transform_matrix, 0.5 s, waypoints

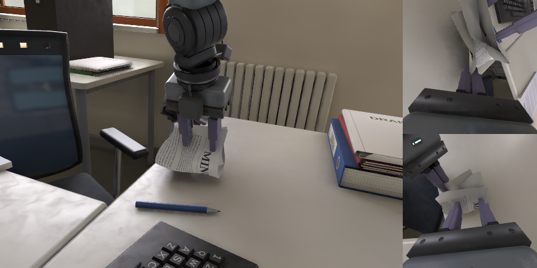R 523 -57 84, 5 34 -94, 99 -13 0, 40. L 464 11 24, 2 -68 -73, -71 -53 47, 6. Base. Camera 599 -557 291, -14 92 -36, 98 18 7
right matrix: 0.126 0.991 0.046 0.523 0.931 -0.134 0.341 -0.057 0.344 0.000 -0.939 0.084; gripper: 0.040
left matrix: 0.707 -0.707 0.019 0.464 -0.509 -0.527 -0.680 0.011 0.491 0.471 -0.733 0.024; gripper: 0.006
base: 0.000 0.000 0.000

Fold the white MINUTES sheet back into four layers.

right matrix: 0.126 0.991 0.045 0.526 0.932 -0.134 0.338 -0.038 0.341 -0.001 -0.940 0.062
left matrix: 0.707 -0.707 0.019 0.464 -0.509 -0.528 -0.680 0.011 0.491 0.471 -0.733 0.024; gripper: 0.007
base: 0.000 0.000 -0.001
